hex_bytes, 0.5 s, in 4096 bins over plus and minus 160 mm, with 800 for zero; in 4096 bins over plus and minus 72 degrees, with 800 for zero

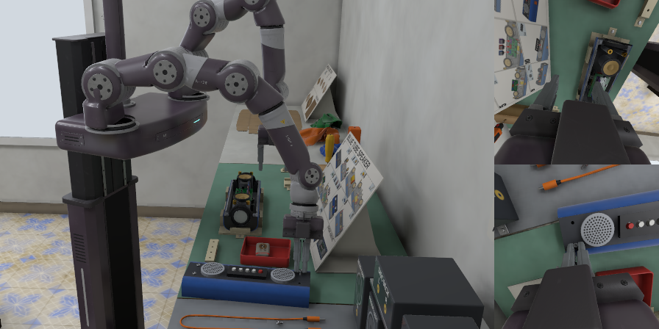R 137 639 1081, -4 96 -27, -99 -1 12, 8. L 85 509 1443, 0 100 0, -100 0 5, 66. Base. Camera 697, 0 33 94, 100 -1 0

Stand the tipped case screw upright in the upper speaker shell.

80080A811800800800F088008008008008008004CC800800800
